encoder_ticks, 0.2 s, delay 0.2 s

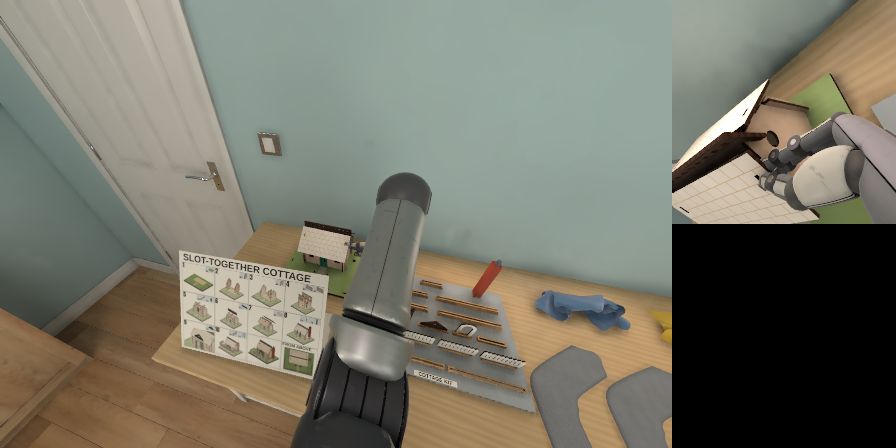R joints 9 116 76 96 -76 53 157, 176 -635 146, 99 -12 -10, -15 -60 -79, 0, tips 14 32 104, 21 42 106, 7 44 105, -8 37 47. Torso joints 831. Base. Head -75 40. Camera 72 -85 714, 20 -74 -64, -96 -27 0
2154,3369,2912,3145,1181,2649,3832,0,14,32,104,21,42,106,7,44,105,-8,37,47,831,0,0,2048,1200,2503

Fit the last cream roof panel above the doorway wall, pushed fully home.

2150,3393,2937,3177,1225,2589,3798,0,20,61,89,15,27,98,4,31,97,-8,37,47,831,0,0,2048,1201,2503
